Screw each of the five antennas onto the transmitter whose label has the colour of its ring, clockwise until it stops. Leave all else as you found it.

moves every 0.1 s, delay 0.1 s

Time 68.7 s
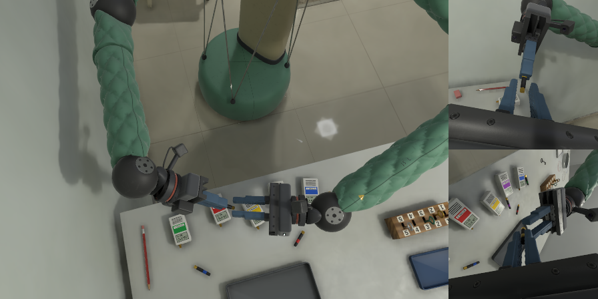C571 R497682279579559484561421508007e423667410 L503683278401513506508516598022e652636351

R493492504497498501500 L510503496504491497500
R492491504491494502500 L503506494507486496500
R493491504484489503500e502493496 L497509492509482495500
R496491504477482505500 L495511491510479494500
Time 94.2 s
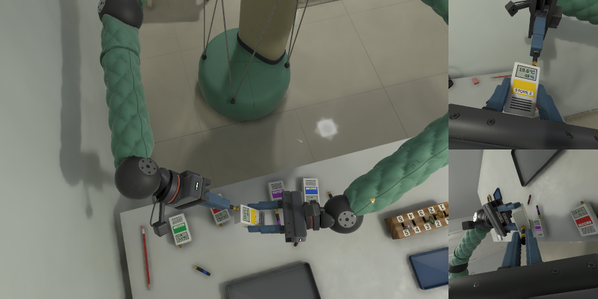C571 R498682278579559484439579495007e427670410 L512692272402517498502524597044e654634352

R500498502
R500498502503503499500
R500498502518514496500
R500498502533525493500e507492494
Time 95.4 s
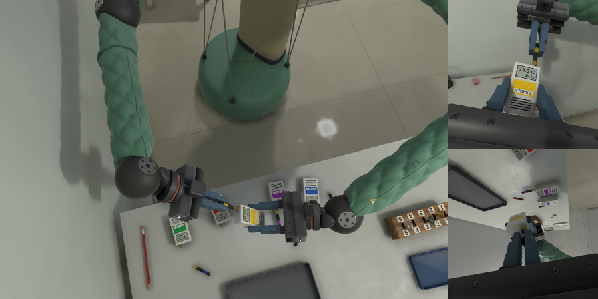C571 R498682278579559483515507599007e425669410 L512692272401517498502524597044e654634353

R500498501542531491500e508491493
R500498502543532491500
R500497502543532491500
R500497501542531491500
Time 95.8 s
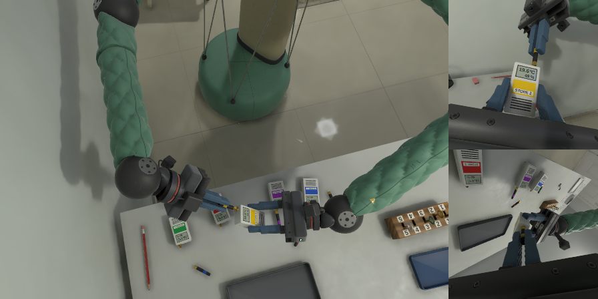C571 R498682278579559483553447566007e424668410 L512692272401517497501524597044e654634353

R500498501542531491500
R500498502543532491500e507491494
R500498502543532491500
R500497501542531491500
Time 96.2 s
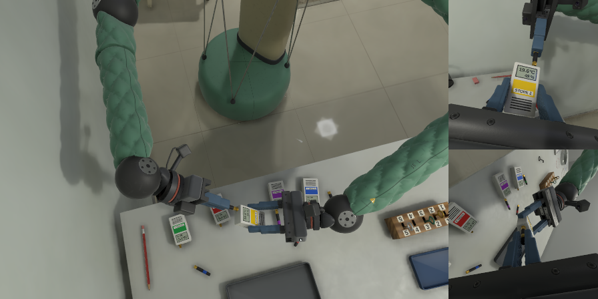C571 R499682278579559484558419492007e424668410 L512692272402517497501524597044e654634353

R500498501542531491500
R500498501543532491500
R500498502543533491500e506492494
R500498502543532491500
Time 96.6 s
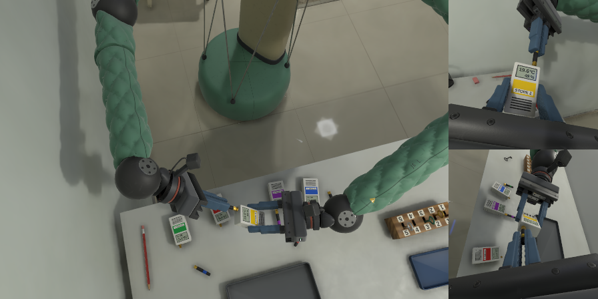C571 R499682278579559484528442423007e424667410 L512692272402517497501524597044e654634353

R499498502542531491500
R500498502542532491500
R500498501542532491500
R500498501542531491500e508491494
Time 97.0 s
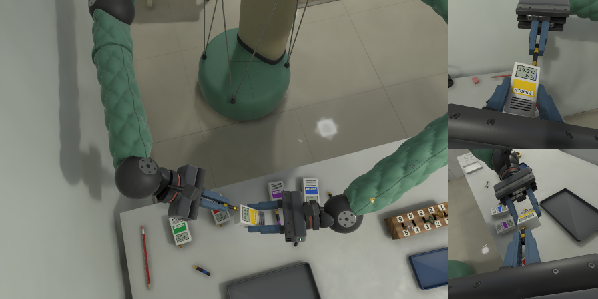C571 R499682278579559484479501402007e422666410 L511692272402518497502524597044e654634353

R500498502542531491500
R500497502540530492500
R500497502524519495500
R500498502509507498500 L500498501500500501500
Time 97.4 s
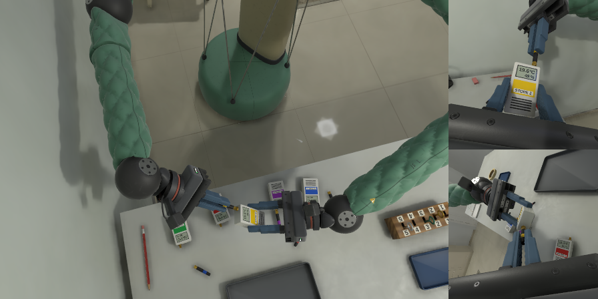C571 R499682278579559484446555437007e421664410 L512692272402517498502524597044e654634353

hold
hold
R500498502499500500510
R500498502499500500509
hold
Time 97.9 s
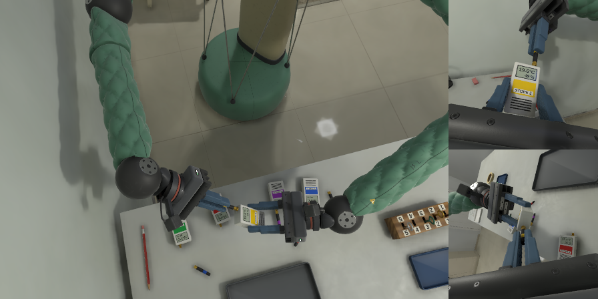C571 R499682278579559483444557440007e421664410 L512692272401517498502524597044e654634352

hold
R500498502497497500500
R500498502482486503500
R500497502466474507500
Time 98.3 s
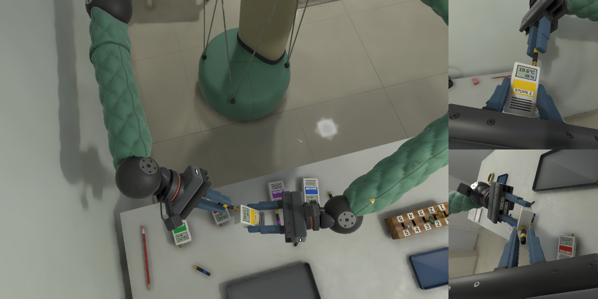C571 R499682278579559484447554435016e421664410 L512692272401517498502524597044e654634352

R500497502457468509500e512497494
R500498501456468509500
R499498501456468509500
R500498502456468509500
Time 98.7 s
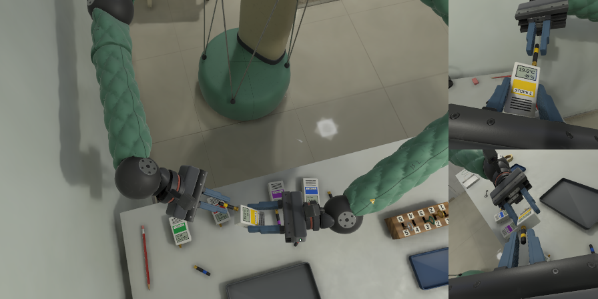C571 R499682278579559484478503403016e422665410 L512692272401517498502524597044e654634352

R500498502456468509500
R500498502456467510500e512496494
R500498502457467510500
R500498502457468509500
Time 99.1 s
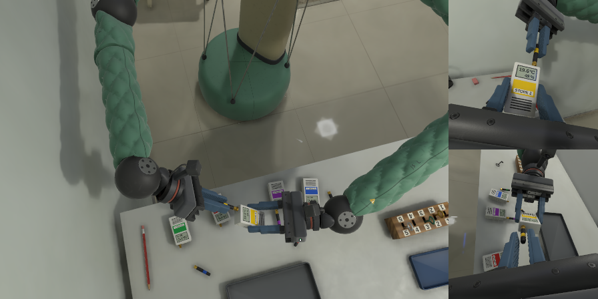C571 R498682278579559484527442423016e423667410 L512692272401517498502524597044e654634352

R500499502457468509500
R500498502456467509500e511495494
R500497501456467509500
R499497501456467509500
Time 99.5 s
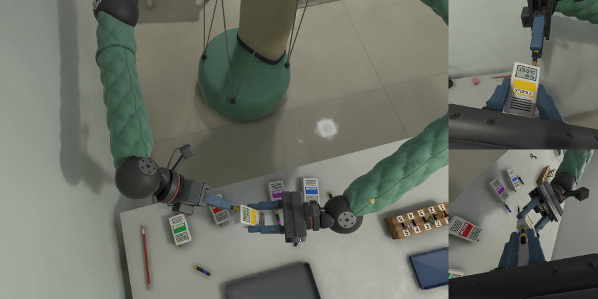C571 R499682278579559484559419493016e424668410 L512692272401517498502524597044e654634352

R500498502456468509500
R500498502456468509500
R500498502456468509500e510496494
R500498502456468510500
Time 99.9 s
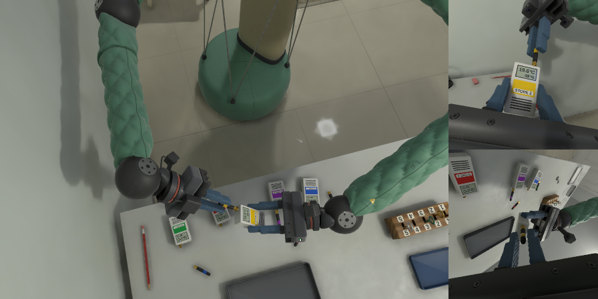C571 R499682278579559484552449568016e425669410 L512692272401517498502524597044e654634352

R499498502456467510500
R500498502456467509500
R500498502455467509500e510496495
R500498502456468509500
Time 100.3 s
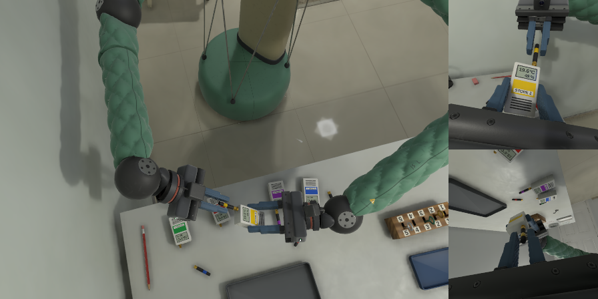C571 R498682278579559484511512599016e426669410 L511692272401517498502524597044e654634352

R500497501456467509500
R500499502456467509500
R500498502456468509500
R500498502459470509500e508495495
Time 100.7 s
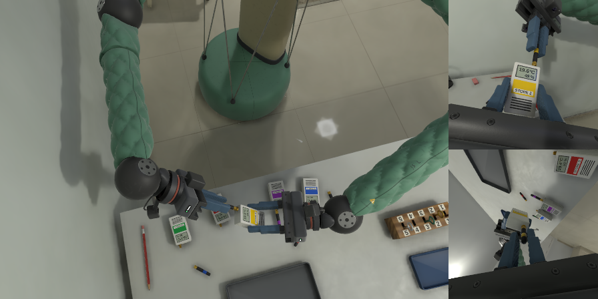C571 R499682278579559484463567564016e427670410 L512692272401517498502524597044e654634352

R500497502475482506500
R500498501490493502500
R500498501
R500498502500500500484
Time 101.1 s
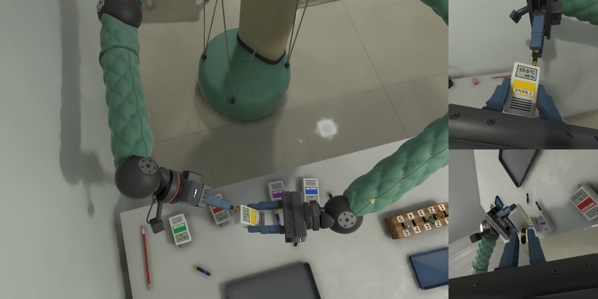C571 R498682278579559484444580521016e426670410 L512692272401517498502524597044e654634352

hold
hold
hold
R500498502503502499500
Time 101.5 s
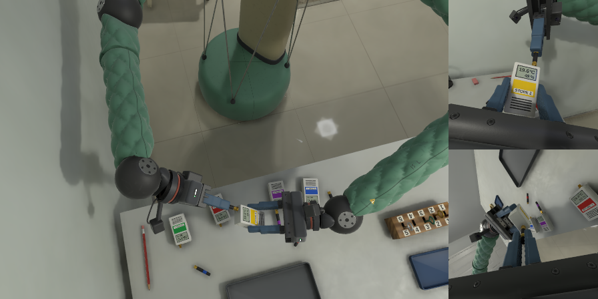C571 R499682278579559484444580521007e426670410 L512692272401517498502524597044e654634352

R500498502518514496500
R500498502535526493500
R500498502542531491500e508492494
R500498501543532491500
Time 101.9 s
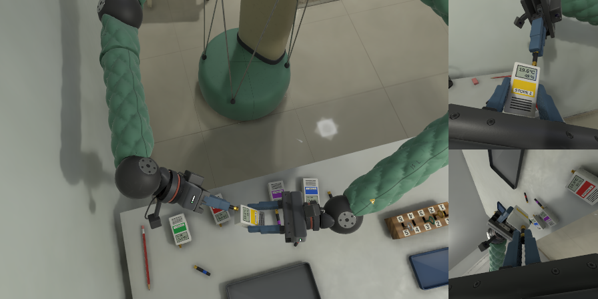C571 R499682278579559484456573552007e426670410 L512692272401517498502524597044e654634352

R500498502543532491500
R500498502543532491500
R500498502543532491500e508493494
R500498502543532491500
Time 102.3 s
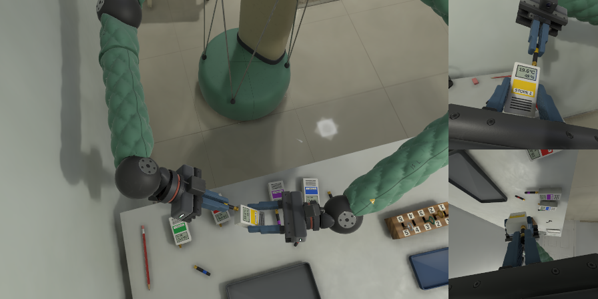C571 R499682278579559484502525597007e426670410 L512692272401517498502524597044e654634352

R500498502544533491500
R500498502544532491500e508491494
R500498502544532491500
R500497502544532491500
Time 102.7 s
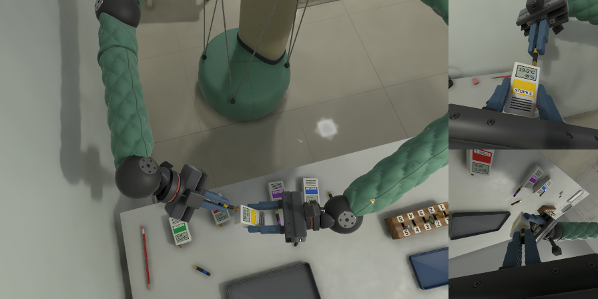C571 R499682278579559483546460579007e425669410 L512692272401517498502524597044e654634352

R500498502544532491500
R500498502544532491500
R500498502544533490500e507492494
R500498502543532490500 L500497502499501500500
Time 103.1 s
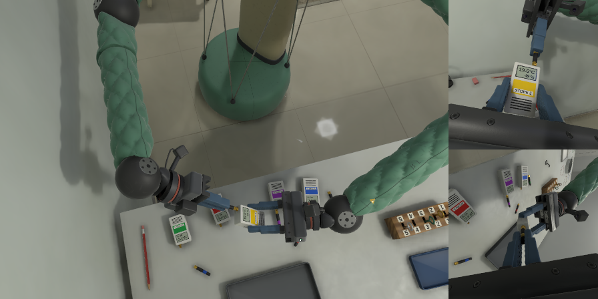C571 R499682278579559483560420498007e424668410 L512692272401517497502524597044e654634352

R500497502543532491500 L500497502
R500498502544532491500
R500498502543532491500
R500498501544533490500e508492494
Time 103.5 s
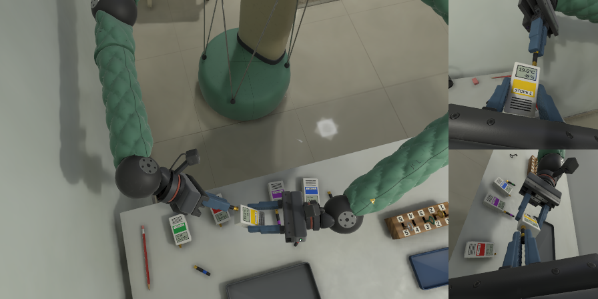C571 R499682278579559483536434434007e424667410 L512692272401517498502524597044e654634352

R500498501544533490500
R500498502543532491500
R500498502543532491500
R500498502544533490500e507492494
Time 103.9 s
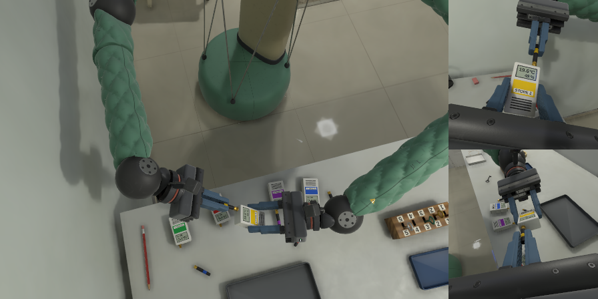C571 R499682278579559484487490401007e423666410 L512692272402517498502524597044e654634352

R500498502544533490500
R500497501541531491500
R500498501525519495500
R500498502510507498500
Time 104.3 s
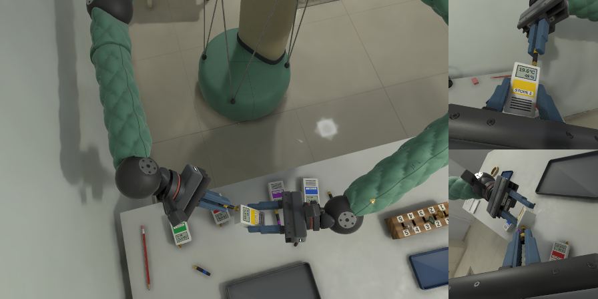C571 R499682278579559483448551432007e421664410 L512692272401517498502524597044e654634352

hold
R500498502500500500500
R500498502500500500515
hold
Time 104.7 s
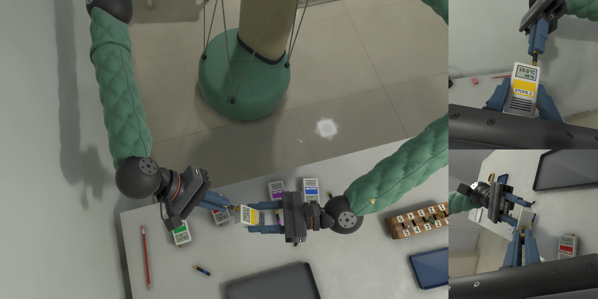C571 R499682278579559484445557440007e421664410 L512692272401517498502524597044e654634352

hold
hold
hold
R497496502 L502499501
R494494503 L503500501
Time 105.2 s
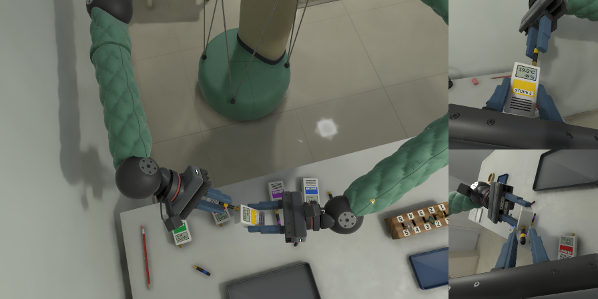C571 R499682278579559484445558440022e421664410 L512692272401517498502525597044e654634352

R491490504499499500500 L505502500500499500500
R489487505498498500500 L506504499501498499500
R489483506495497501500 L506506498503494498500
R492481508493495502500 L503507496505490497500
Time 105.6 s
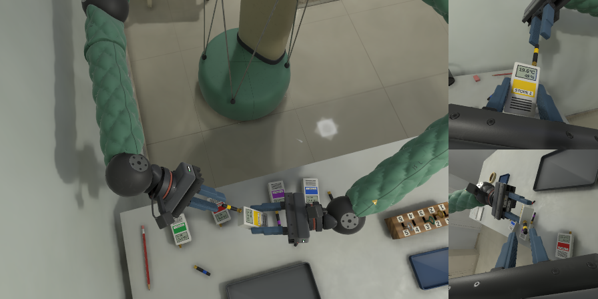C571 R495678279579559484446556437022e419663410 L514694271402518496500523597044e654634353

R497480509490493502500 L498508494508485495500
R501480509488491502500e501492496 L495508493510482494500
R503482508488491503500 L494507493511479494500
R504484507489492503500 L495508494511477494500
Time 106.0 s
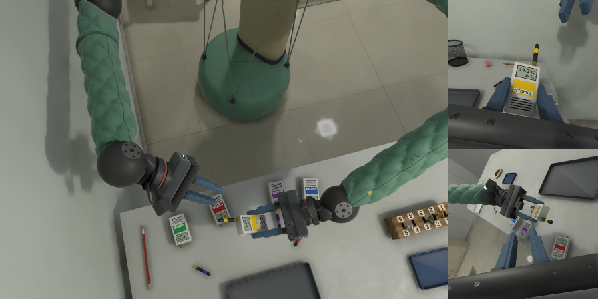C571 R494671283579559484452543424022e414662412 L513698268407527477479511597044e655632354

R504489506493494501500 L497508497511477495500
R502493504495496500500 L498509498512477496500
R501496502 L499509498511476496500
L499508499510476497500
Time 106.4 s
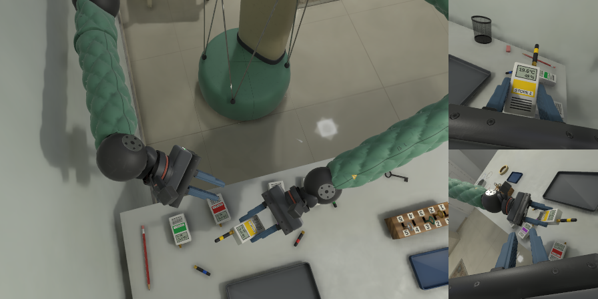C571 R495667284579559484457534416022e413661412 L511702265421539453448497585044e655633353

R500497502 L501509502510476497500
L502508503510476497500
L503507504510476498500
L504507506510476498500
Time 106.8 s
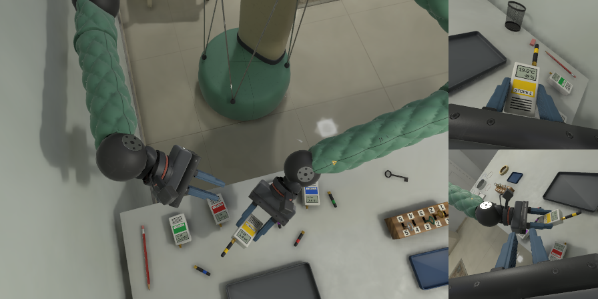C571 R495667284579559484457534416022e413661412 L511707265444551435421489560044e652637351

L505508508509475498500
L505508509508475497500
L505508510508475497500
L506507512508474497500
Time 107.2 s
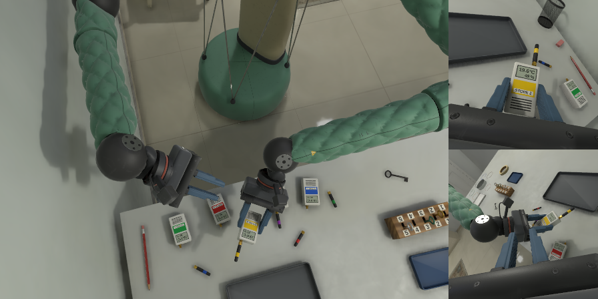C571 R495667284579559484457534416022e413661412 L514711268472561426404486525044e647645348

L507507513507474497500
L508507515507474496500
L508508517507474495500
L507509518506474494500
